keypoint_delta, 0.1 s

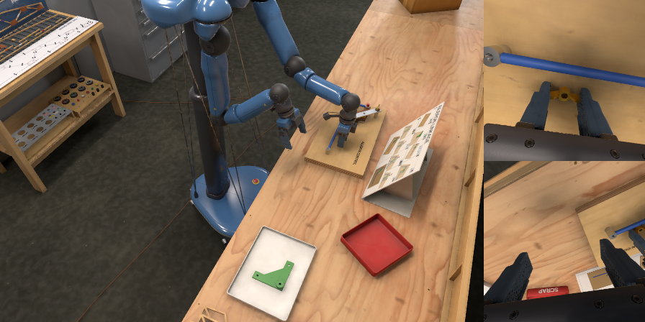R 183 1118 1128, 32 94 -14, 63 -10 77, 94. L 408 1236 1222, 0 100 0, 44 0 90, 39. Base. Camera 1286, -3 74 67, 100 3 0

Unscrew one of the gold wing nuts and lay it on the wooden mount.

R500500501 L501503501495500491503500508 B500500500
